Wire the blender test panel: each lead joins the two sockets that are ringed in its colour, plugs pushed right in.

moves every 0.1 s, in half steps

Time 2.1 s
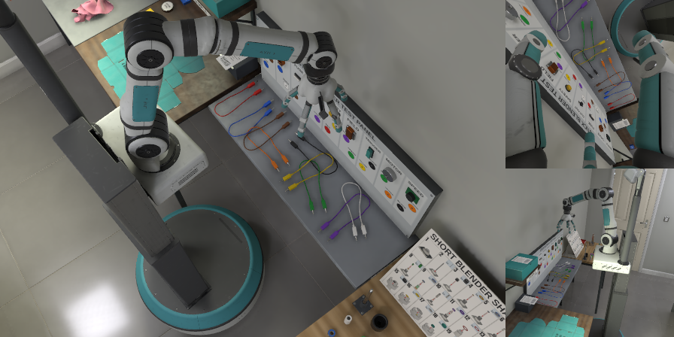C563 R521798449500600500434500575158t500410647i585472647m553573647r447573647l415472647e427701431

R499498498
E510500
E534501
E563503
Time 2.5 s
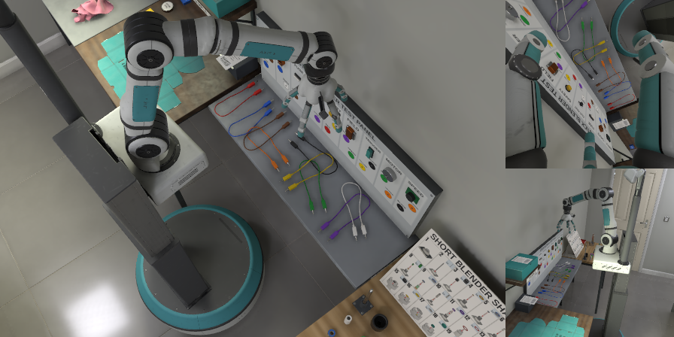C563 R521798449500600500434500575158t500410647i585472647m553573647r447573647l415472647e427701431

E583504
E582504
E559502
hold
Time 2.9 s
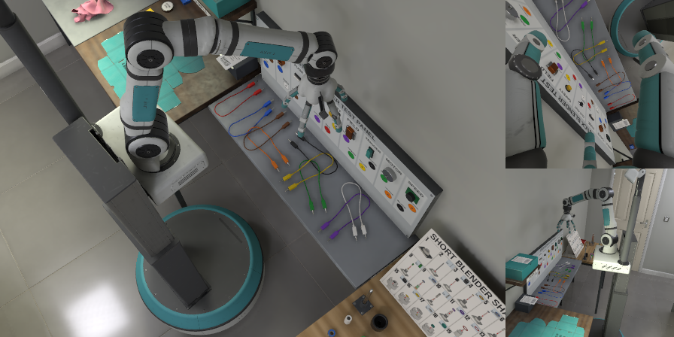C563 R521798449500600500434500575158t500410647i585472647m553573647r447573647l415472647e427701431

hold
hold
hold
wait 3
R498492499e500494500
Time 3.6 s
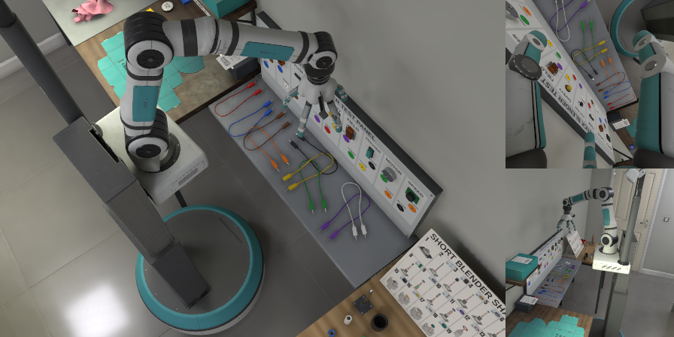C563 R521798449500600500434500575158t500410647i585472647m553573647r447573647l415472647e427701431

R498480499e500480500
R498464499e500464500
R498452499e498456499
R498444499e496456499
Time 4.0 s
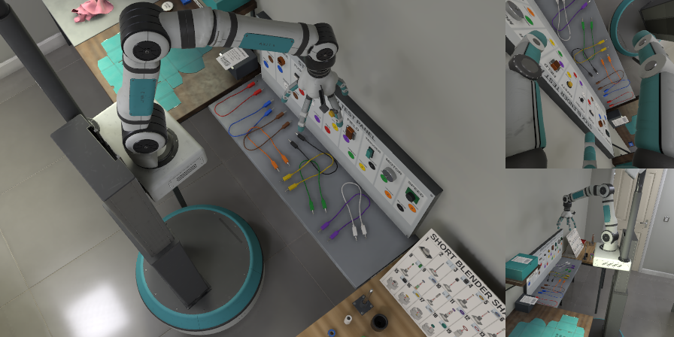C563 R521790449500600500434500575158t500410647i585472647m553573647r447573647l415472647e427695431

R498448499e497458500
R498456499e500458500
R498460499e500458500
R498458499e500458500
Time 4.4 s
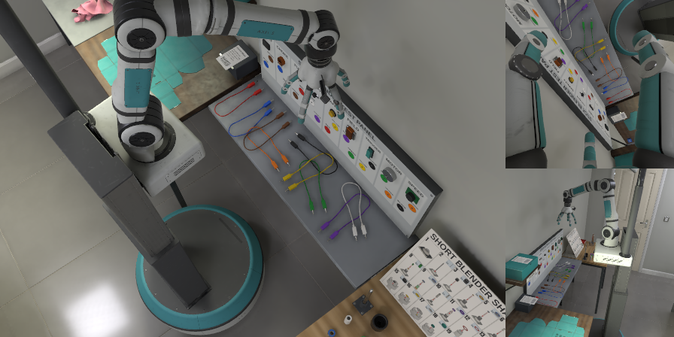C563 R521781449500600500434500575158t500410647i585472647m553573647r447573647l415472647e427686431

R497458497e500458500
R497462497e500458500
R500472497e504462501
hold
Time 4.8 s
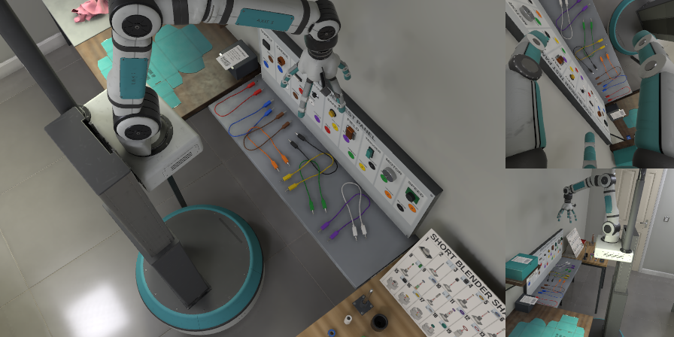C563 R521773449500600500434500575158t500410647i585472647m553573647r447573647l415472647e427677431

R498498499
hold
hold
hold
B500499500
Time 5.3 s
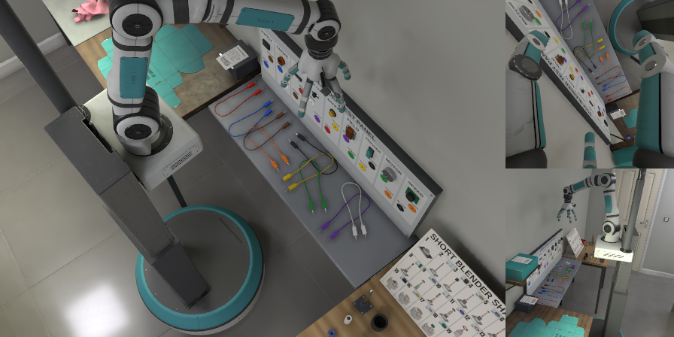C563 R521773449500600500434500575158t500410647i585472647m553573647r447573647l415472647e427676431

B497493500
B492483500
B487471500
B484463500
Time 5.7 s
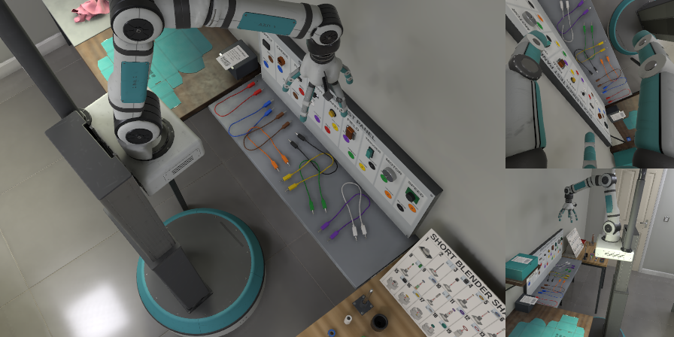C563 R523773443500600499434501575158t500410647i585472647m553573647r447573647l415472647e429676424

B482458501
B481456501
B482458500
B485465500
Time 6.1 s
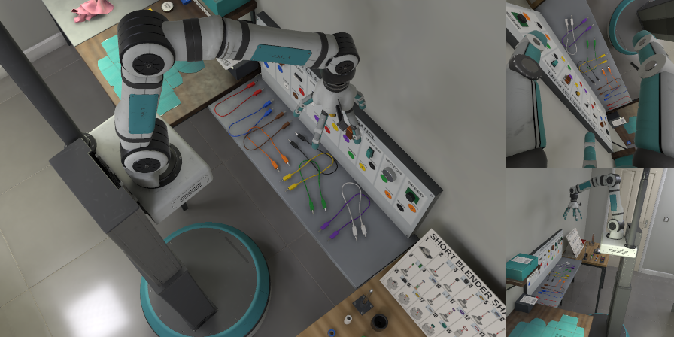C563 R530773423500600500434500575158t500410647i585472647m553573647r447573647l415472647e435676405

B489474500
B493485500
hold
hold
